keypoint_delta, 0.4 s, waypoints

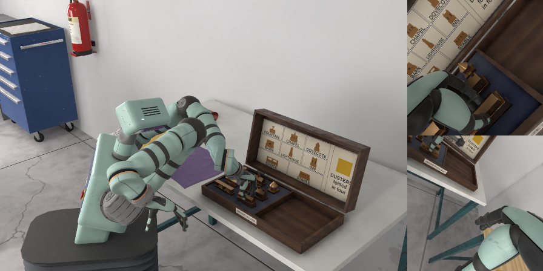R -123 769 1019, 0 100 0, 99 0 13, 81, tips 13 -10 103, 18 89 104, 3 90 105. L 132 890 1352, 0 100 0, -77 0 -64, 13, tips 13 -25 104, 17 -51 105, 4 -51 105. Base. Camera 953, -1 43 90, 100 3 0

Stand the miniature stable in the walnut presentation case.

R500500500499500500499500500 L500505500509500509489500492t501486496i500509496m500506497 B500500500
